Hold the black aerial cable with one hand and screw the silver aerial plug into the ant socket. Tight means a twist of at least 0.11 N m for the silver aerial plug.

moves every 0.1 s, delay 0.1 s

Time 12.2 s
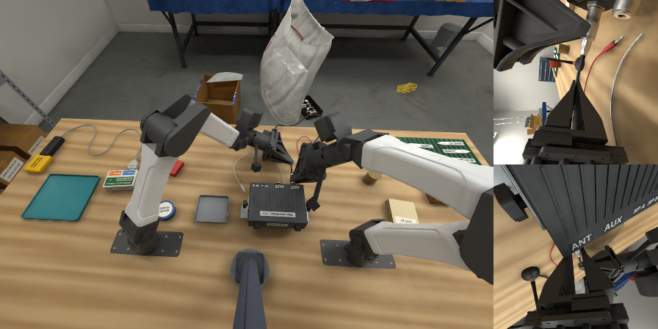C555 R535641338456585531411455497017 L539643357593528477471596498004

hold
L506502499
hold
hold
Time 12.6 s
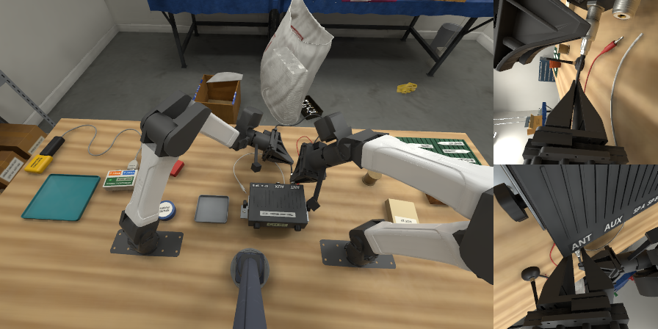C555 R535641338456585531411455497017 L539643357593528477471596498004

hold
R502505483492498484500
R503505485493498469500
R504504486494499461500
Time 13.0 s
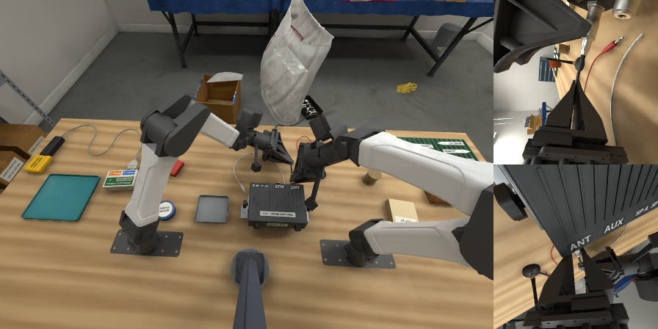C555 R535641338467589530406466497017 L539643357593528477471596498004

R505503487496499460500
R504502491498499461500
R502501495500499463500
R502501496499500475500
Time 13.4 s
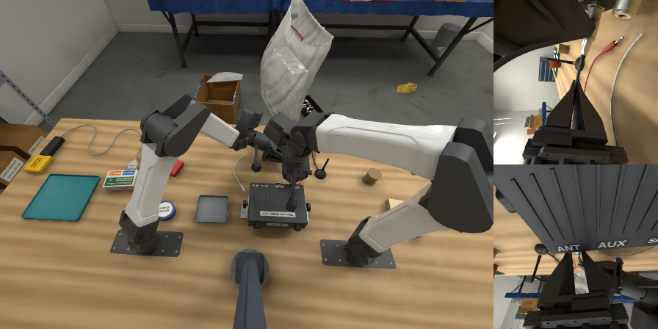C555 R535641337514594532401515497017 L539643357593528477471596498004

R502501496499500488500
hold
hold
R499501501500501499504
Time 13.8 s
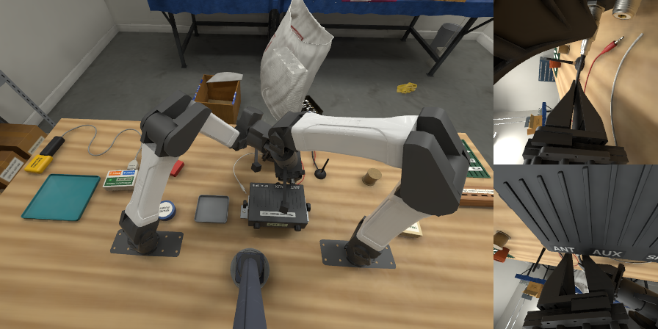C555 R536641337527591532405530497017 L539643357593528477471596498004

R498501504500501502511
R500506501491502512500
R501510497482503525500
R502507497484502535500
